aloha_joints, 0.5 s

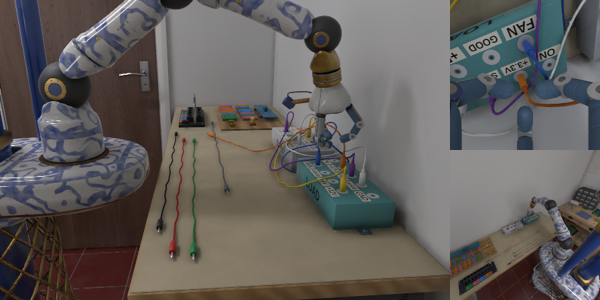R joints 6 45 -11 70 23 55 -65, 680 -79 970, 24 15 -96, 72 63 28, 27, tips 0 -22 133, 18 11 132, -19 11 133. Torso joints 540. Base. Camera 361 -862 1215, 8 95 -31, 100 -8 0
[0.100, 0.785, -0.186, 1.225, 0.408, 0.967, -1.133, 0.19, 0.000, -0.022, 0.133, 0.018, 0.011, 0.132, -0.019, 0.011, 0.133, 0.540, 0.000, 0.000, 0.000]

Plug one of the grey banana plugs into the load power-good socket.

[-0.159, 0.487, -0.285, 1.602, 0.003, 0.997, -1.173, 0.20, 0.000, -0.022, 0.133, 0.020, 0.011, 0.132, -0.020, 0.011, 0.133, 0.540, 0.000, 0.000, 0.000]
